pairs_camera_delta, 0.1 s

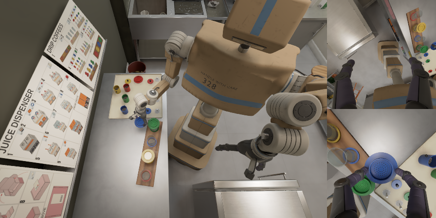R -158 82 1066, -13 55 82, -68 -66 33, 64, tips 0 -40 146, 0 41 147. L 270 177 558, 0 46 89, -88 -42 22, 126, tips 0 75 146, 0 -74 147. Base. Camera 1134, 0 -46 -89

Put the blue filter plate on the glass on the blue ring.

R: position x=+25 y=+39 z=-21 rotation rx=-0.5 ry=-1.7 rz=-3.6 grip=-15 thumb thumb_x=+0 thumb_y=+10 thumb_z=-1 index index_x=+0 index_y=-15 index_z=-2 | L: position x=+0 y=+0 z=+0 rotation rx=+0.0 ry=-0.1 rz=+0.0 | base forward=+0 left=+0 turn_left=+0.0
